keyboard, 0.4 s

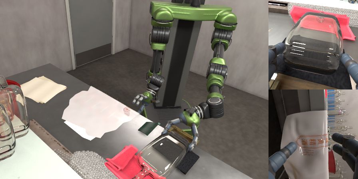R 58 673 835, -56 6 -82, -4 -100 -5, 66, tips 0 -39 146, 12 42 147, -12 44 147. L 222 598 560, -55 35 -76, -81 0 59, 103, tips 0 60 146, 12 -59 147, -12 -60 146. Camera 1403, 4 55 84, 100 -7 0

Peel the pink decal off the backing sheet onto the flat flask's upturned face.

R> a16 f4 s19 k2 j1 x8 thumb 0 5 0 index 0 -1 0 L> x15
